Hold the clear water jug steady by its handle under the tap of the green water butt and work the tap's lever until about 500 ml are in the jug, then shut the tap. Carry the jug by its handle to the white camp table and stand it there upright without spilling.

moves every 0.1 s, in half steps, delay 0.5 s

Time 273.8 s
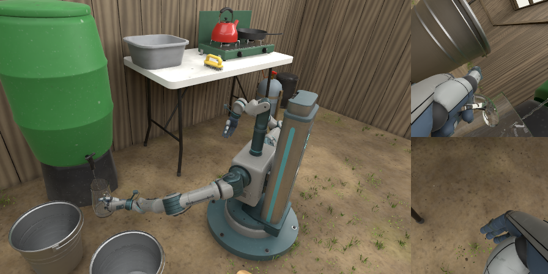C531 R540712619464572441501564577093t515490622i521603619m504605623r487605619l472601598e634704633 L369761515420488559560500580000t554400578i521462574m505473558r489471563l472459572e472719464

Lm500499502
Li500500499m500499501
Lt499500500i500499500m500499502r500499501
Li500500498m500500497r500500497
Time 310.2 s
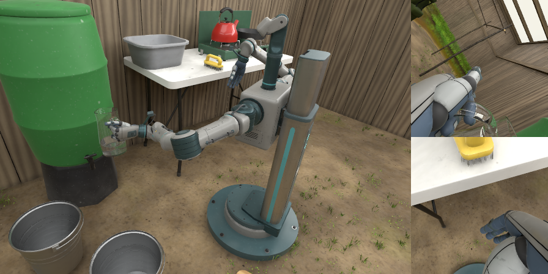C531 R540621619464572441501564577093t515490622i521603619m504605623r487605619l472601598e634614634 L397635499411479539541495591000t554400578i521465577m505473557r489476549l473465566e487616435

hold
R502496500 L502490500
Ll500500498
hold
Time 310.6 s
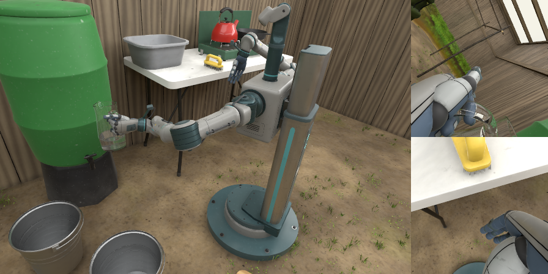C531 R540614619464572441501564577093t515490622i521603619m504605623r487605619l472601598e635606633 L397627499411479540541495591000t554400578i521465577m505473557r489476549l473466565e486608436

hold
L505484507504502501500l500500498
L509476517504504501500
L517460533504506501500i501500493
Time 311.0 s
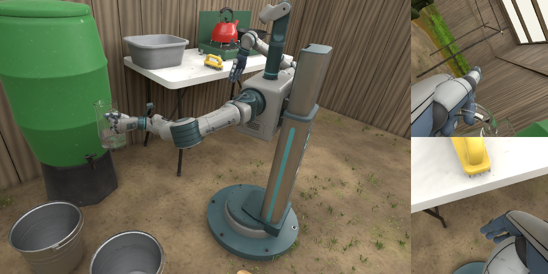C531 R540612619464572441501564577093t515490622i521603619m504605623r487605619l472601598e634604633 L397626500411479540541495591000t554400578i521465577m505473557r489476549l473466565e486607436

L524446548504510501500l500500498
L530432559504512501500
L535428564506512501500
L536426568506514501500l500500498
